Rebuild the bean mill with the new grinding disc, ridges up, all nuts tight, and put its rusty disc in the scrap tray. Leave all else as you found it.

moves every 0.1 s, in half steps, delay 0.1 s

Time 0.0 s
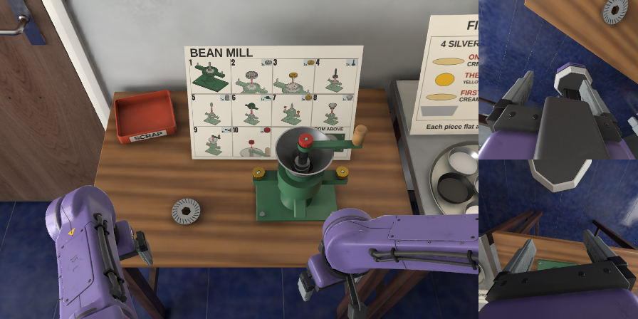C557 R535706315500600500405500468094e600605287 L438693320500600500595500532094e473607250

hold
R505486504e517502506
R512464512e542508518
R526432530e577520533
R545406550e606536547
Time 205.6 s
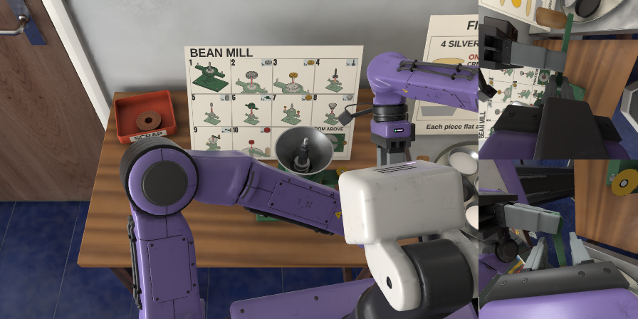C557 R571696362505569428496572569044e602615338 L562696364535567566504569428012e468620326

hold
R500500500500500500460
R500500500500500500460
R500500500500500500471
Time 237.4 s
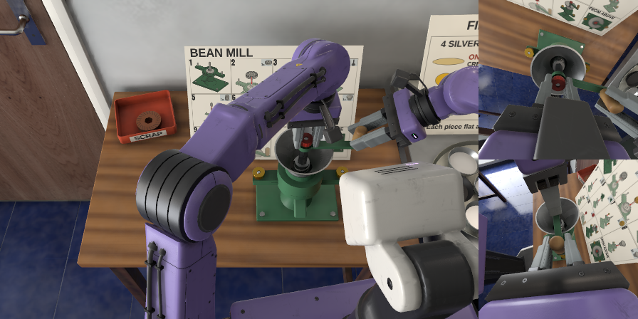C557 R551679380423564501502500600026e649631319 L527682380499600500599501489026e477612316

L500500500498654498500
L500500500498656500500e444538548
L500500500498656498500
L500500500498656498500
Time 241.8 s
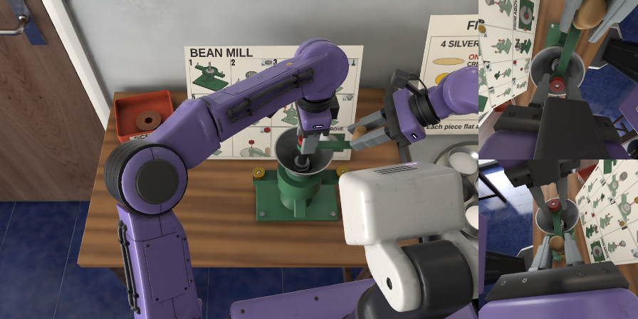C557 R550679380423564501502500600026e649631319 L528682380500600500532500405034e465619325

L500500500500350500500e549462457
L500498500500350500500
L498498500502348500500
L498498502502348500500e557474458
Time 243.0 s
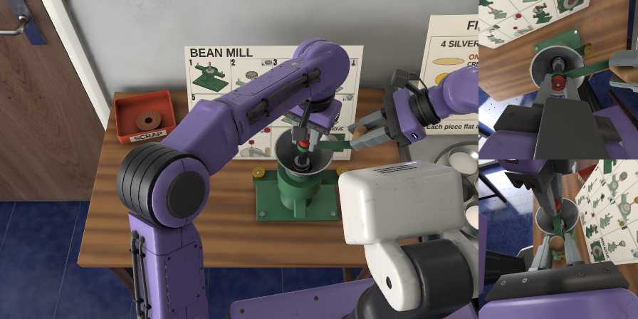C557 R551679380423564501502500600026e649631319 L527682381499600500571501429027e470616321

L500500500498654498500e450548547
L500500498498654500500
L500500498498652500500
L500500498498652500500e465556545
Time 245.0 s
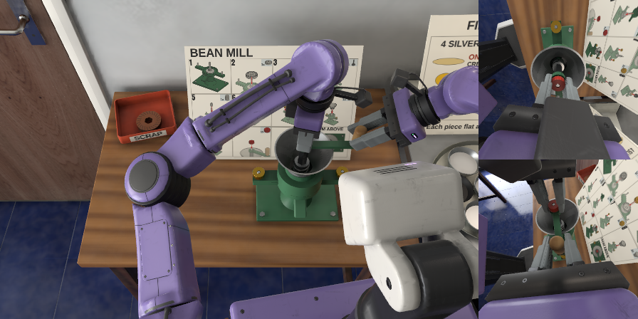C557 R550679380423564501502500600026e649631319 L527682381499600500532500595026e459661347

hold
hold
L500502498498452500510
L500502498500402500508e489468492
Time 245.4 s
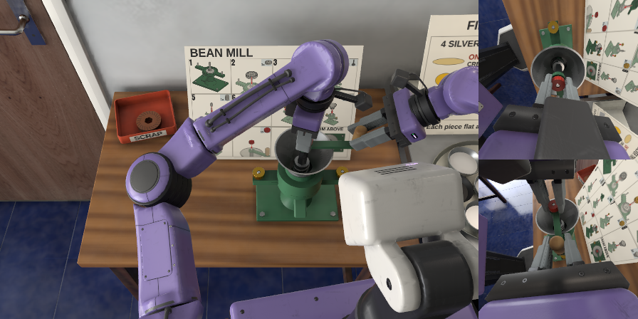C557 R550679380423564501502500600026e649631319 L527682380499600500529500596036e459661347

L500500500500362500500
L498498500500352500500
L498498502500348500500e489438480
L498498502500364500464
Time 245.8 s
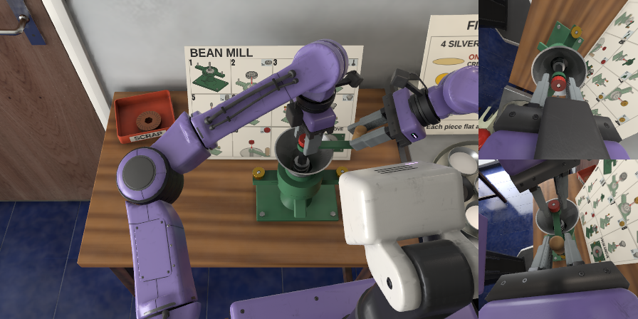C557 R550679380423564501502500600026e649631319 L528682380499600499449500586036e457652344

L498500502500448498500
L500500500500544498500e501520506
L500500500500616498500
L500500500500644498500e515562523
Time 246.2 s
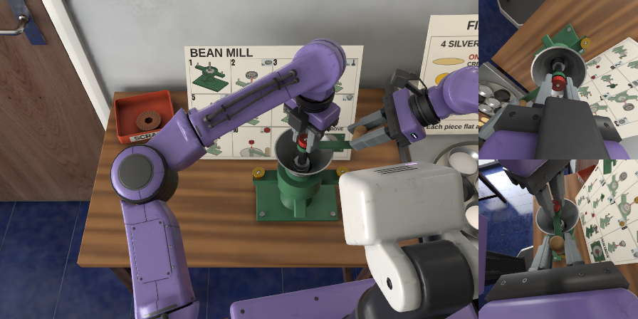C557 R550679380423564501502500600026e649631319 L527682381499600499447500585026e456652344

L500500500500654498500
L500498500500648498500
L500498500500608498500
hold
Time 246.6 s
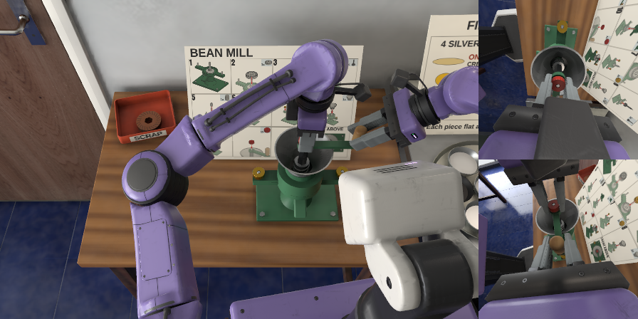C557 R550679380423564502502500600026e649631319 L527682381500600500525500597026e459661347

hold
hold
hold
hold
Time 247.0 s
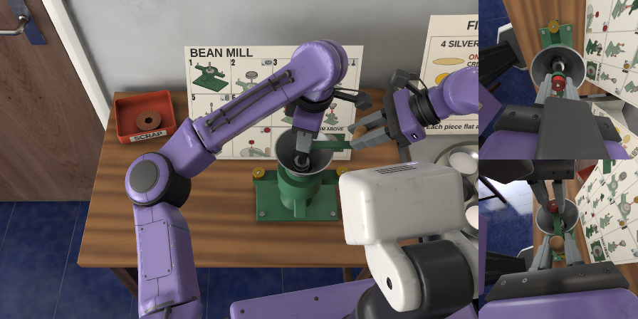C557 R550679380423564502502500600026e649631319 L528682381500600500533500594026e459662347

hold
L500498498
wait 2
L500498498498504500518
hold
L500498500
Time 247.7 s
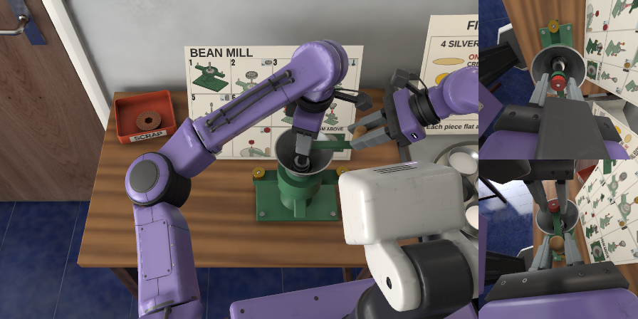C557 R550679380423564501502500600026e649631319 L528682380500600499535501594044e459661347

L500500502500500500500
L498492502
L498478500
R498502500500500498540 L494456499500496500500
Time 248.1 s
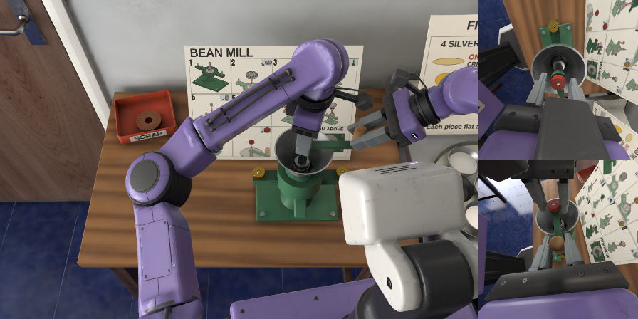C557 R550679380423564501502500600026e649631319 L528681380500600500535500594044e459660347

R498502500500500498540 L490438496500488500500e500448488
R506494501500500500540e512516500 L469428489500464500540e479432476
R520482499500500500527e529542498 L441428475500434500540e445422461
R543462499e548572493 L413434462500408500540e416418444
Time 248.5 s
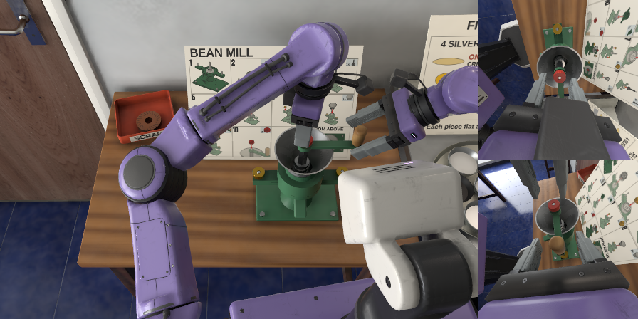C557 R551678380423564501502500600094e651633319 L523670379500600500518500598077e456650343

R565444498e556590489 L398444453500394500517e402422430
R579432498e553594486 L390454452500388500500e401430420
R585430499e541582486 L392462453500388500500e407440412
R577440500e526560490 L403472458498400500500
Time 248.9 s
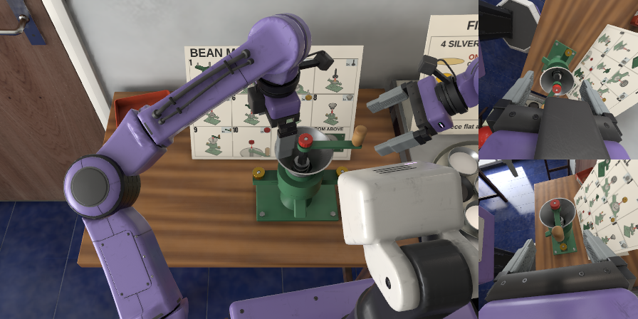C557 R563668380423564502502500600093e659648317 L506661371500600501456500590094e439638330

R557454499e514542498 L422480465498420500500
R535470497 L447488477498446502500
L472494487
hold
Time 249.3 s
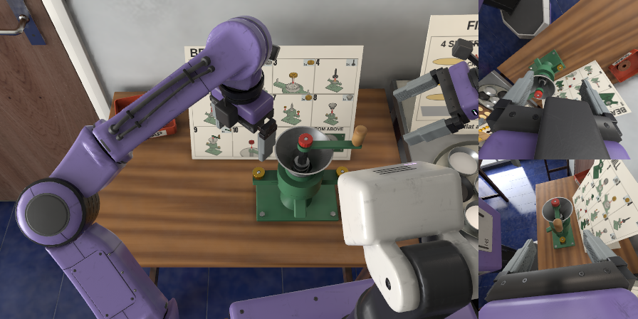C557 R571661380423564502502500600093e662654316 L495658366500600500426500567094e431633321

R502500500500500500500
hold
R500500500 L500500500500500500500
hold
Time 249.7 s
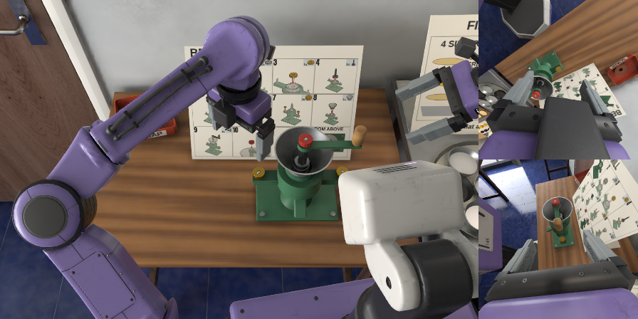C557 R571661380423564502502500600093e662654316 L495658366500600500425500566094e431633321

L500500500
hold
hold
hold
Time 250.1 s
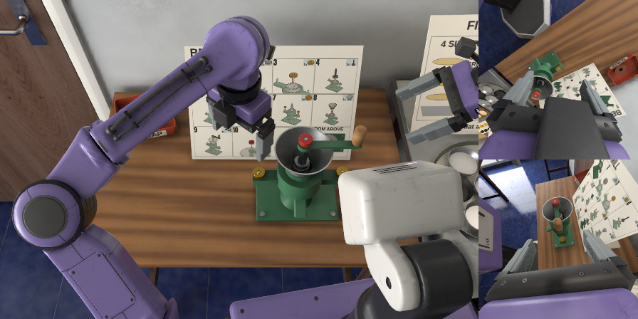C557 R571661380423564502502500600093e662654316 L495658366500600500425500566094e431633321

done
